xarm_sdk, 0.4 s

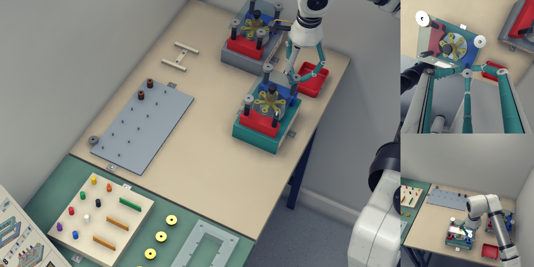R 401 -365 145, 0 0 -100, -10 -99 0, 20, tips 0 -16 198, 15 7 199, -14 9 199. Base. Camera 48 793 1439, 29 -53 -80, -85 -52 4
arm.set_servo_cartesian([401.3, -365.1, 145.2, -179.9, 0.2, -5.8])
arm.set_gripper_position(99)
arm.move_thumb(0.0, -15.9, 198.2)
arm.move_index(15.5, 6.7, 198.8)
arm.move_middle(-14.3, 9.1, 198.6)
base.move(0.0, 0.0, 0.0)

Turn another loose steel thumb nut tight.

arm.set_servo_cartesian([400.3, -364.6, 145.7, -180.1, 0.1, -66.1])
arm.set_gripper_position(26)
arm.move_thumb(0.0, -2.0, 193.8)
arm.move_index(-6.1, -0.7, 191.3)
arm.move_middle(3.7, -3.6, 191.1)
base.move(0.0, 0.1, 0.0)
